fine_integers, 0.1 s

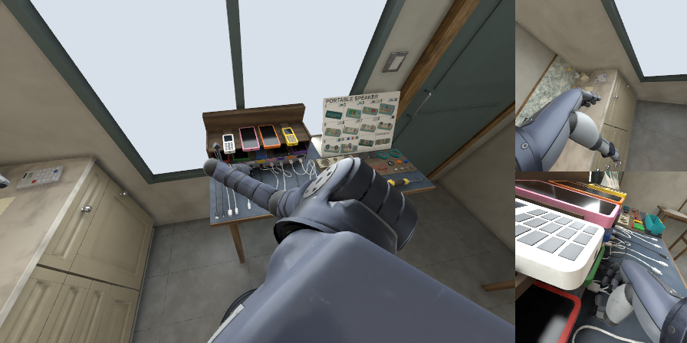R 504 -462 9, 28 -30 -91, -69 -73 3, 10, tips 18 29 107, 18 65 108, 6 44 73, -10 41 64, -22 40 57. L 608 60 454, 0 0 -100, -100 0 0, 96, tips 15 12 123, 21 -106 124, 4 -106 125, -13 -107 122, -28 -104 102. Base. Head -53 50. Camera 97 -61 690, 39 -51 -76, -79 -61 0
50381,-46179,902,27003,-10610,5600,1006,1810,2923,10682,1811,6492,10771,636,4366,7302,-1041,4125,6360,-2201,4007,5728,60794,5998,45396,22215,-22209,-9,9600,1505,1197,12309,2111,-10564,12424,399,-10618,12530,-1255,-10691,12154,-2815,-10436,10223,0,0,0,-9172,8679

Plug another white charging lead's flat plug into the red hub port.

50347,-46219,901,26978,-10584,5566,436,1760,3373,10632,1805,6092,10770,637,4362,7444,-1041,4016,6623,-2101,3911,5993,60805,5992,45392,22215,-22209,-6,9600,1504,1196,12309,2111,-10564,12424,399,-10617,12530,-1256,-10692,12154,-2816,-10435,10223,10,-7,-1,-9168,8679
